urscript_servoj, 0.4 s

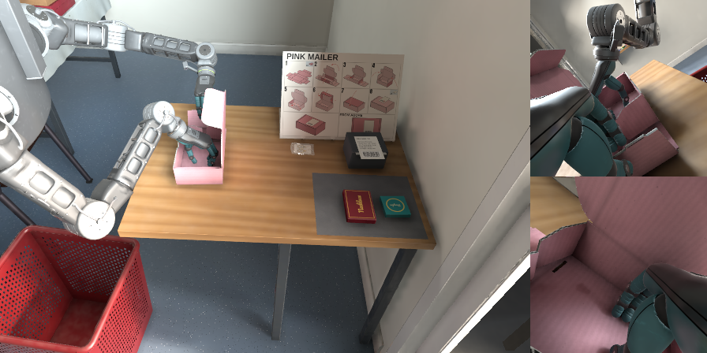R joints 22 7 -50 105 -10 -93 56, 489 8 17, 2 1 -100, 99 -13 2, 32, tips 6 23 123, 21 69 125, 4 72 125, -12 73 122. L joints 47 50 -56 81 122 -76 -86, 510 202 59, -6 -34 -94, 16 92 -35, 19, tips 14 -28 124, 19 -62 125, 4 -62 125, -13 -63 123. Torso joints 295. Base. Camera 489 -960 861, 16 70 -70, 98 -20 2
servoj([0.3918, 0.1229, -0.8684, 1.8371, -0.1740, -1.6299, 0.9775]) # right
rq_move(169) # right
set_thumb([0.006, 0.023, 0.123]) # right
set_index([0.021, 0.069, 0.125]) # right
set_middle([0.004, 0.072, 0.125]) # right
set_ring([-0.012, 0.073, 0.122]) # right
servoj([0.8274, 0.8674, -0.9716, 1.4089, 2.1294, -1.3203, -1.5083]) # left
rq_move(204) # left
set_thumb([0.014, -0.028, 0.124]) # left
set_index([0.019, -0.062, 0.125]) # left
set_middle([0.004, -0.062, 0.125]) # left
set_ring([-0.013, -0.063, 0.123]) # left
set_torso([0.295])
set_base([0.000, 0.000, 0.0000])

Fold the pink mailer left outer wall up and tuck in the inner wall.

servoj([0.3697, 0.1343, -0.8849, 1.8221, -0.1918, -1.6008, 0.9992]) # right
rq_move(164) # right
set_thumb([0.015, 0.023, 0.124]) # right
set_index([0.021, 0.071, 0.126]) # right
set_middle([0.004, 0.071, 0.125]) # right
servoj([0.8237, 0.8729, -0.9709, 1.4167, 2.1313, -1.3180, -1.5063]) # left
rq_move(0) # left
set_thumb([0.016, 0.012, 0.122]) # left
set_index([0.020, -0.095, 0.125]) # left
set_middle([0.004, -0.095, 0.125]) # left
set_ring([-0.013, -0.095, 0.122]) # left
set_torso([0.294])
set_base([0.000, 0.000, 0.0001])
